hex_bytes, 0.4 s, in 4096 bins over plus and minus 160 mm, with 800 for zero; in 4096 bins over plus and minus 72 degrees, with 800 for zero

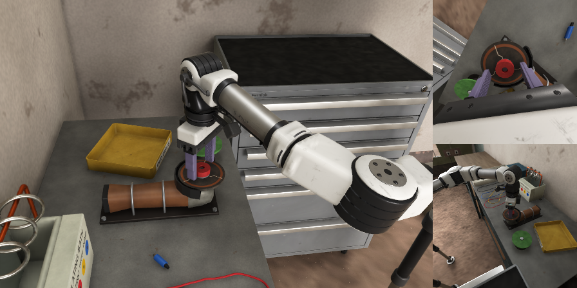R -15 510 630, 1 100 0, -50 0 -87, 64. Base. Camera 625, 2 58 81, 100 -4 0

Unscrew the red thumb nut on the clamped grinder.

80380180C80080080072F800800800
